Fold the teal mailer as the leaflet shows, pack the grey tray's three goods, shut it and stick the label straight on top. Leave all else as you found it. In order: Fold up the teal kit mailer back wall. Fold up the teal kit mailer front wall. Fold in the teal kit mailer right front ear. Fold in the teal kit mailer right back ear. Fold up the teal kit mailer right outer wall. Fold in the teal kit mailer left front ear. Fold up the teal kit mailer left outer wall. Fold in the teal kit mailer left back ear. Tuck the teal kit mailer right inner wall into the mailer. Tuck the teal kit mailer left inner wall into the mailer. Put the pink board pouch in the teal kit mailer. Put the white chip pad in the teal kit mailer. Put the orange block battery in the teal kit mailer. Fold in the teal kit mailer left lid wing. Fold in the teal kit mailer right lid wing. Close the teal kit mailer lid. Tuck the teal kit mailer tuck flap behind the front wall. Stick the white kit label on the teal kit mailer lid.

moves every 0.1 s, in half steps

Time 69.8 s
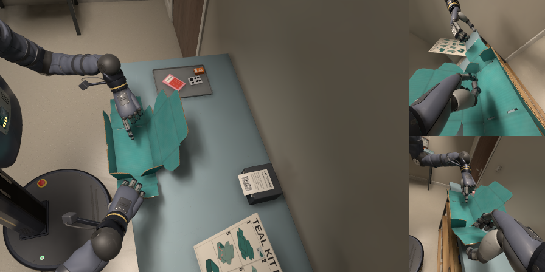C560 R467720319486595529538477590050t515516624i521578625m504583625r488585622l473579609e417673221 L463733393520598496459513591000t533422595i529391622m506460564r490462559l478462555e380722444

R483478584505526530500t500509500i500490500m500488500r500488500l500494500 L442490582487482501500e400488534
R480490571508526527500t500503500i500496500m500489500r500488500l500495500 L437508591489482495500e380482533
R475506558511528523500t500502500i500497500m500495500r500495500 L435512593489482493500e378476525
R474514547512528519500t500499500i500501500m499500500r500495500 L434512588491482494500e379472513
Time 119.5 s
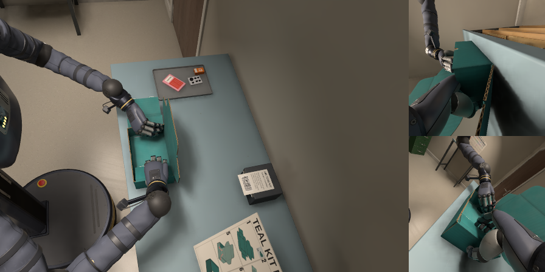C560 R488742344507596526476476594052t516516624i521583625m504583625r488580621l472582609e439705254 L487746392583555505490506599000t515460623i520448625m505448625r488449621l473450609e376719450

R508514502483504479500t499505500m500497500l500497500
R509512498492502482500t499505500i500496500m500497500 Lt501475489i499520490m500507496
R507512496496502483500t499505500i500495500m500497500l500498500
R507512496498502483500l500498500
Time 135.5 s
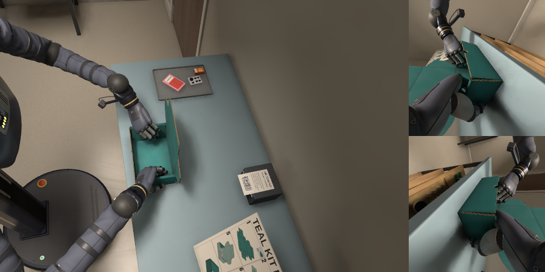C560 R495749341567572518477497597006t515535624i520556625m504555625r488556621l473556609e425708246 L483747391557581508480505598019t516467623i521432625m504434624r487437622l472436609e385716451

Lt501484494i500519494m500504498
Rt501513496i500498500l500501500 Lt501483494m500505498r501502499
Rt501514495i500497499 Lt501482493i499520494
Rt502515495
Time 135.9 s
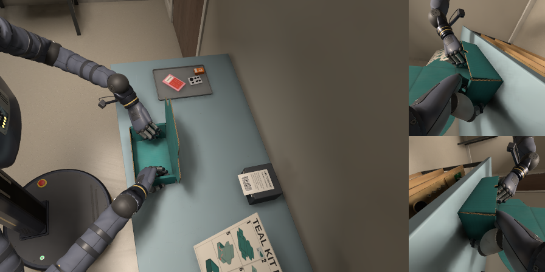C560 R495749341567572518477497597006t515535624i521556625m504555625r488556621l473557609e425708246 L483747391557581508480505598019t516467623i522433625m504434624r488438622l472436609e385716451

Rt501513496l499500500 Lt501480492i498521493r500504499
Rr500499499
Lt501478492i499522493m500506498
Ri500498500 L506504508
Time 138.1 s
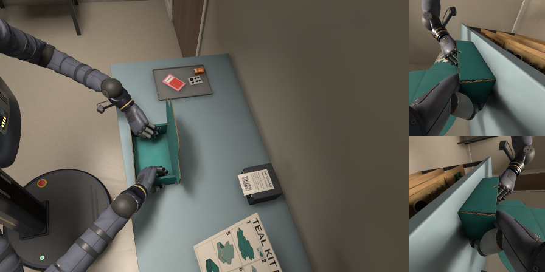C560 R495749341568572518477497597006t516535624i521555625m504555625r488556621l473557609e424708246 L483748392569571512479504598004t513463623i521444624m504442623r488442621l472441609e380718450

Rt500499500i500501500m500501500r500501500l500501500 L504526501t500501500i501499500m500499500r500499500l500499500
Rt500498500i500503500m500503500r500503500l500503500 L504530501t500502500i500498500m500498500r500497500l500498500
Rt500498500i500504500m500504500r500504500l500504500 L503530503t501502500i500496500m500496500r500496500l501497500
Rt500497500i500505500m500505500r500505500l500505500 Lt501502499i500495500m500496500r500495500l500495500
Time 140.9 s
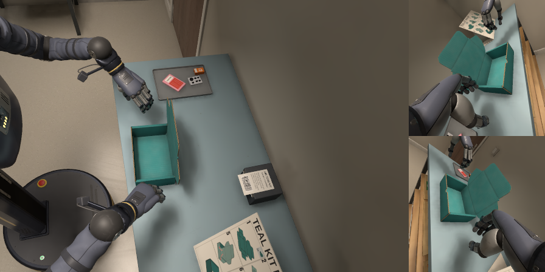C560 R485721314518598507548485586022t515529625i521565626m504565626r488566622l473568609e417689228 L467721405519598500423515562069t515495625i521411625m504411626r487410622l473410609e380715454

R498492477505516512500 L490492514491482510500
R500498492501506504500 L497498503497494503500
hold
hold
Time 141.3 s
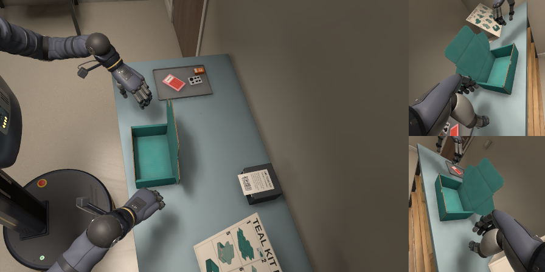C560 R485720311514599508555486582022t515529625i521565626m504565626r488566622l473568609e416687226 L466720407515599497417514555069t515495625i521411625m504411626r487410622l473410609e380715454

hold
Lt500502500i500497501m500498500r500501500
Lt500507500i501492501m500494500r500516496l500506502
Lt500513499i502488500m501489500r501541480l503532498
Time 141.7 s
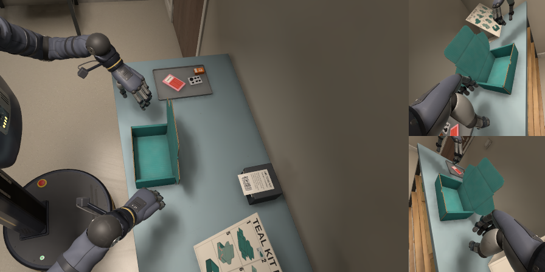C560 R485720311514599508555486582022t515529625i521565626m504565626r488566622l473568609e416687226 L466720407515599497418514555079t515500625i522404626m504407626r487422619l473414610e380715454

Lt500514498i502491499m502486500r502546456l507551477
Li501492498m502489499r503528453l505540456
Lr501509471l502516458
Ll499499477
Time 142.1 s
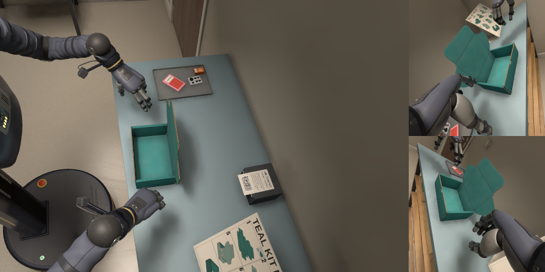C560 R485720311514599508555486582022t515529625i521565626m504565626r488566622l473568609e416687226 L466720407515599497418514555096t515512623i523394624m506394625r490460570l479462566e380715454

Lm500499500r500500498l499497492
Lr500500498l500499497
Lr500499496l501501497
Ll501501498
hold
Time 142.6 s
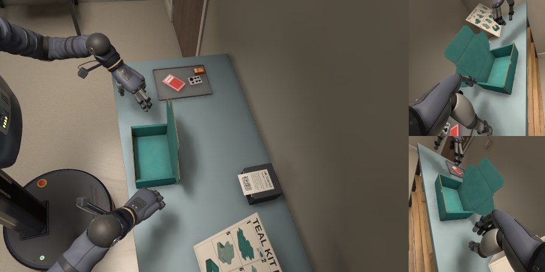C560 R485720311514599508555486582022t515529625i521565626m504565626r488566622l473568609e416687226 L466720407515599497418514555096t515512623i523394624m506393625r490460566l479461560e380715454

hold
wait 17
L516500517500484502500t500496501i500503501m500503500
L533500533500470502500t500489501i500509501m500511500
L540500539499464504500t500490501m500512500
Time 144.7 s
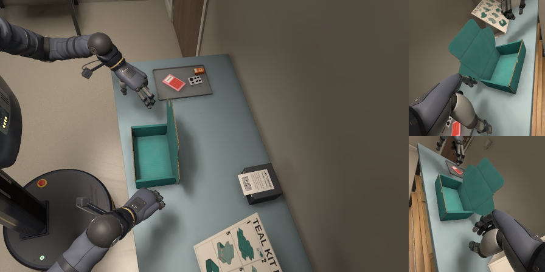C560 R485720311514599508555486582022t515529625i521565626m504565626r488566622l473568609e416687226 L469720410514599499412513545094t515507624i523398625m506398625r490460566l479461560e381716453

L536498536499464504500t500492500i500506500m500506500
L530500535500464502500t500497500i500501500
L527500534500464502500i500503500m500502500
L524498535499464504500
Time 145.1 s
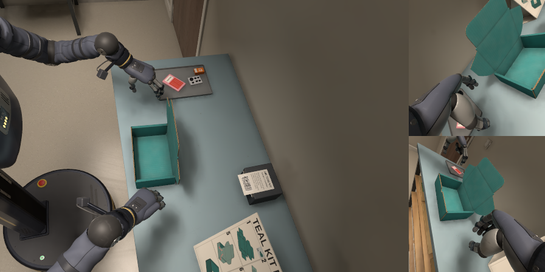C560 R485720311514599508555486582022t515529625i521565626m504565626r488566622l473568609e416687226 L476720418511599501403511520080t515500624i523404625m506405625r490460566l479461560e386717450

L522498535499464504500
L521500532500464502500
L521500532500464502500
L520500534497464503500
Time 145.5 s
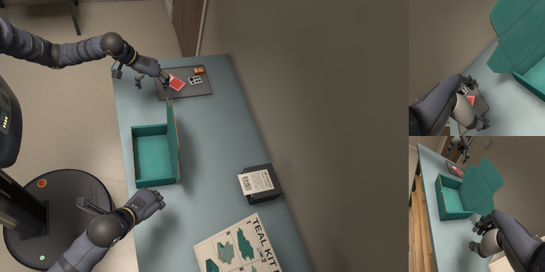C560 R485720311514599508555486582022t515529625i521565626m504565626r488566622l473568609e416687226 L481720425508600502401509493078t515500624i523406625m506406625r490460566l479461560e390717447

L518500534498464501500
L519500532500464502500
L519500532499464504500
L521500532499464504500
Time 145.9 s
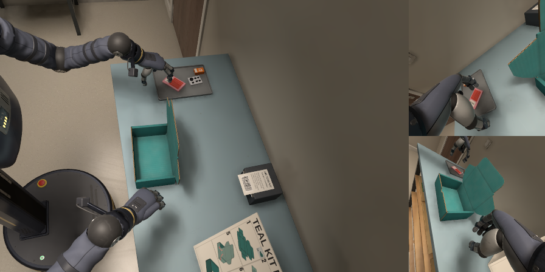C560 R485720311514599508555486582022t515529625i521565626m504565626r488566622l473568609e416687226 L485720433506600502406506466078t515500624i523406625m506407625r490460566l479461560e395717444

L520500534500464502500
L520500534498464501500
L522504536497464503500
L525508539499464504500
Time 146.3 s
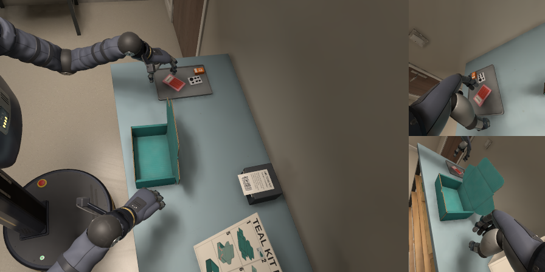C560 R485720311514599508555486582022t515529625i521565626m504565626r488566622l473568609e416687226 L490720440503600501419503441078t515500624i523406625m506407625r490460566l479461560e402716441

L526514544500464502500
L531524547498466501500
L534536552498468501500
L534542552498472500500
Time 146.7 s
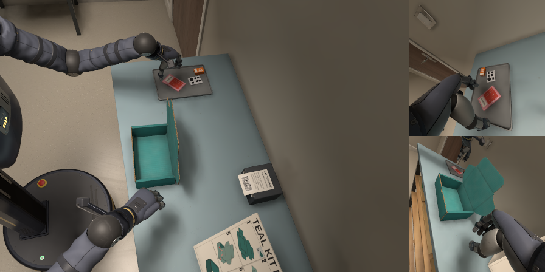C560 R485720311514599508555486582022t515529625i521565626m504565626r488566622l473568609e416687226 L496725451501600500437500423078t515500624i523406625m506407625r490460566l479461560e408713438

L529542547498478500500
L519530532500486500500
L511514515
L505504505500498498500
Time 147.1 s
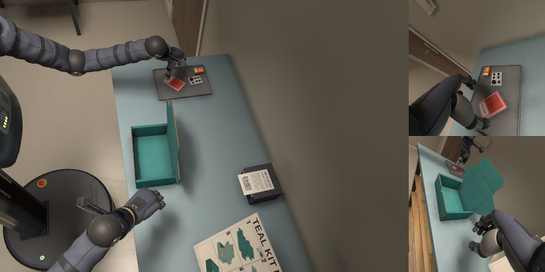C560 R485720311514599508555486582022t515529625i521565626m504565626r488566622l473568609e416687226 L501732458500600499446499416078t515500624i523406625m506407625r490460566l479461560e411712438

hold
L498500500
hold
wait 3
L498498500
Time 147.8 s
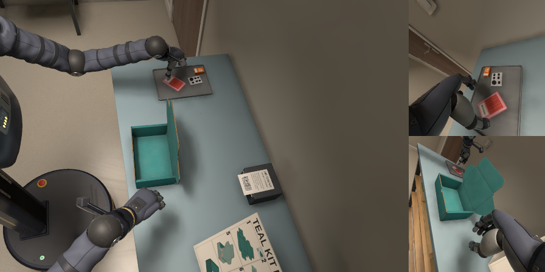C560 R485720311514599508555486582022t515529625i521565626m504565626r488566622l473568609e416687226 L501732458501600499446500416078t515500624i523406625m506407625r490460566l479461560e411712437

hold
hold
hold
L498530500t500496500i500501500m500501500
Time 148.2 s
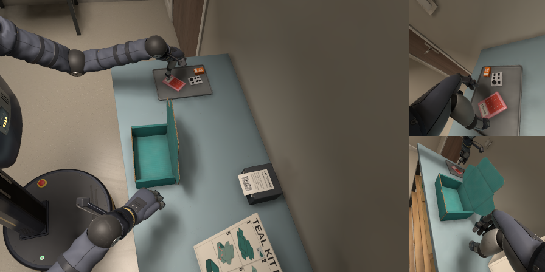C560 R485720311514599508555486582022t515529625i521565626m504565626r488566622l473568609e416687226 L501732458501600499446500416078t515500624i523406625m506407625r490460566l479461560e411712437

L496560499500502500500t500491501i500504501m500503501r500500499l500500499
L497570497t500496500i500504500m500504500r501500500
L498564500t500495500
L498550500t500490500i500505500m500505500r500500498l500500498
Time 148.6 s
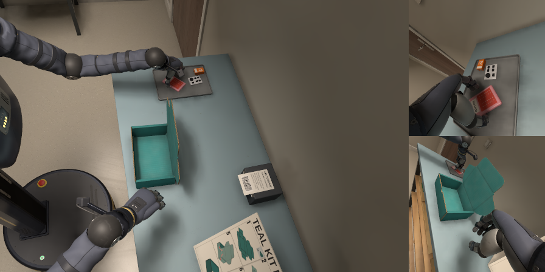C560 R485720311514599508555486582022t515529625i521565626m504565626r488566622l473568609e416687226 L500747458501600499446499416067t515492624i523411625m506411625r491460566l479461559e407715436

L498534500t500501500i501501500m500501500r499500500l500500501
hold
L500504500i500499500m500499500
L500502500
Ll501500500
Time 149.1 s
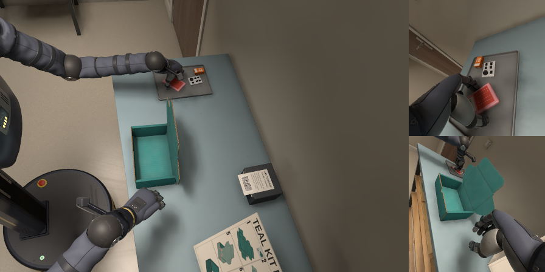C560 R485720311514599508555486582022t515529625i521565626m504565626r488566622l473568609e416687226 L500750457501600499446500416067t515494624i524412626m506412625r490460566l479461560e406716435

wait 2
Lt500491500i500508500m500508500
Lt500487500i500511500m500512500
Lt500488500i500511500m500512500
Lt500501500i500500499m500501500
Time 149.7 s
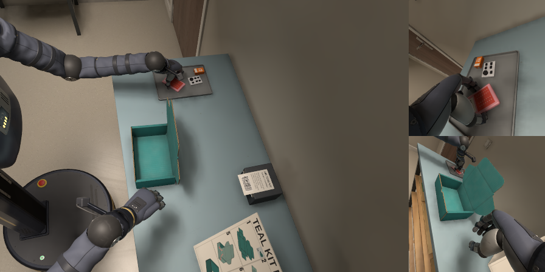C560 R485720311514599508555486582022t515529625i521565626m504565626r488566622l473568609e416687226 L500750457501600499446500416054t515488625i524420626m506419625r490460566l479461560e406716435

Lt500493500i500501500m500501500r500500499l500500499
Lt501486499i499504500m500504499r500500497l500500497
Lt501482498i499507500m500506499l501500497
Li499508499m500507498r500500497
Lt501483497i500511499m500510498r500500497l501499497
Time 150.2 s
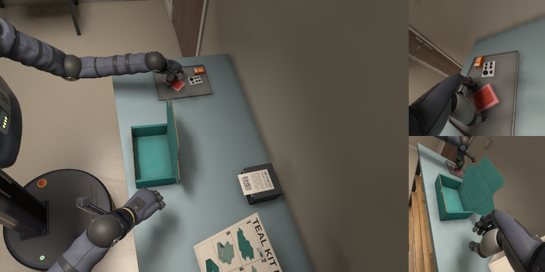C560 R485720311514599508555486582022t515529625i521565626m504565626r488566622l473568609e416687226 L500750457501600499446500416050t515484625i523419626m506419625r490460563l479461557e406716435

Lm500511498
Lt501483497i499511499r500500497l500500498
Lr500499497l500500498
hold
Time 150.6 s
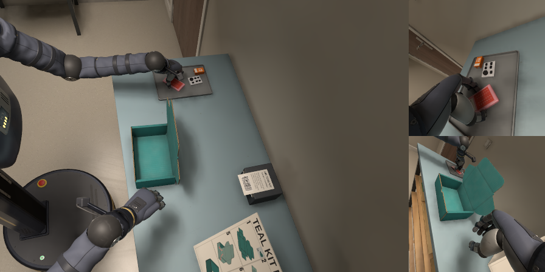C560 R485720311514599508555486582022t515529625i521565626m504565626r488566622l473568609e416687226 L500750457501600499446500416045t516483624i523423625m506423625r490459559l479460553e406716435

Li500508499m500507499r500499498l500499498
L500494500
L500484500
L500462500i499508499r500499499l500499499
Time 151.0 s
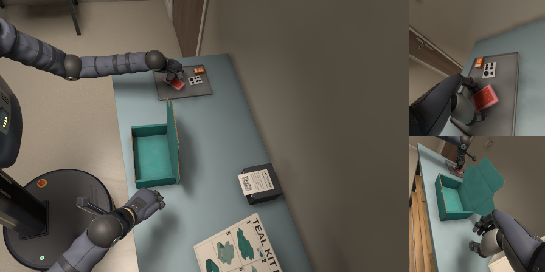C560 R485720311514599508555486582022t515529625i521565626m504565626r488566622l473568609e416687226 L500747457501600499446500416044t516482624i524423625m507423625r490459557l478459552e406716435

L500436500
L500438500
L500466500r500499499
hold
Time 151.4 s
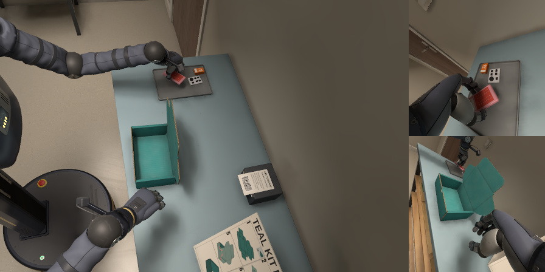C560 R485720311514599508555486582022t515529625i521565626m504565626r488566622l473568609e416687226 L500738457501600499446500416044t516482624i524423625m507423625r490458556l478458551e409714436

hold
hold
L479490460500514500500
L458480421500530500500
L448476404502536500500e455526499
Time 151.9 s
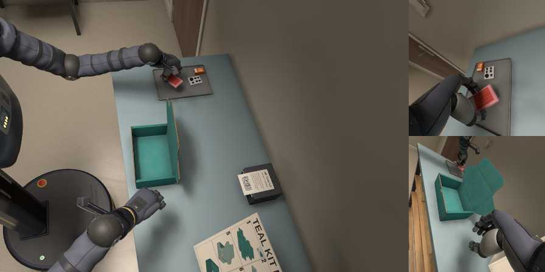C560 R485720311514599508555486582022t515529625i521565626m504565626r488566622l473568609e416687226 L496736449501600499437500422044t516482624i524423625m507423625r490457556l478458551e404717435

L448476404500536500500
L450478405500536502500
L450480405500534502500
L452482403500530502500
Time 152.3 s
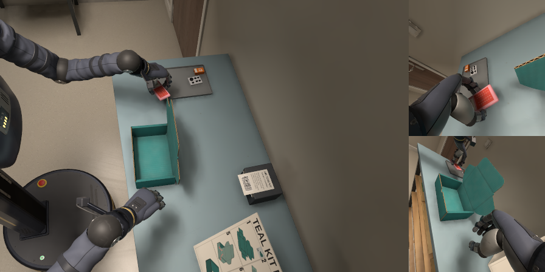C560 R485720311514599508555486582022t515529625i521565626m504565626r488566622l473568609e416687226 L485730429501600500419501441044t516482624i524423625m507423625r490457556l478458551e397721434

L455486400500526502500
L465492396498522501500
L476498393498518501500e507504479
L497500392500516500500e533486500
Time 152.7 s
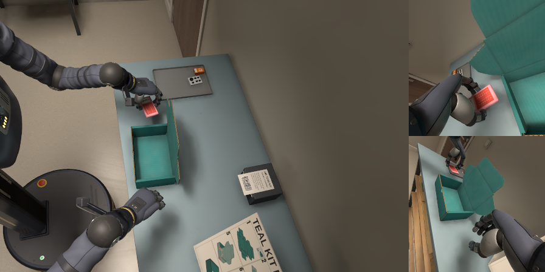C560 R485720311514599508555486582022t515529625i521565626m504565626r488566622l473568609e416687226 L477729406500600499410500456044t516482624i524423625m507423625r490457556l478458551e395724428

L515502394500516500500e556472508
L522504396500516502500e560474491
L523502394498516501500e553484462
L523500392498518500500e545490443
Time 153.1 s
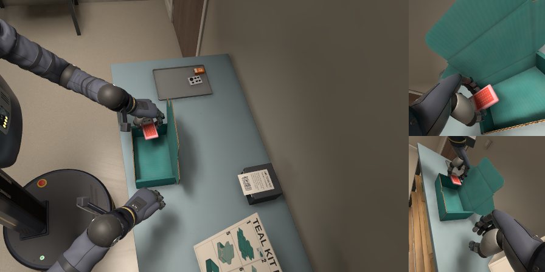C560 R485720311514599508555486582022t515529625i521565626m504565626r488566622l473568609e416687226 L481729383500600499406500467044t516482624i524423625m507423625r490457556l478458551e407719425

L523500392500518500500e539490436
L525500393500516500500e538486433
L523506401498516500500e538480450
L515532432498512500500e523486483
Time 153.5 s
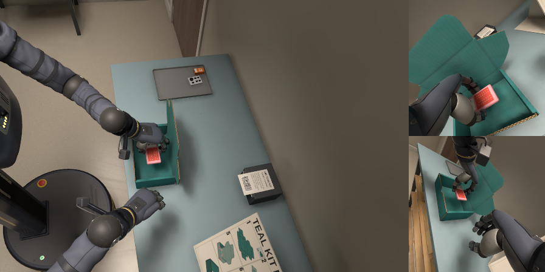C560 R485720311514599508555486582022t515529625i521565626m504565626r488566622l473568609e416687226 L486730360500600500402500479044t516482624i524423625m507423625r490457556l478458551e416716412

L506560467
L502574490
L500574500
L498558501
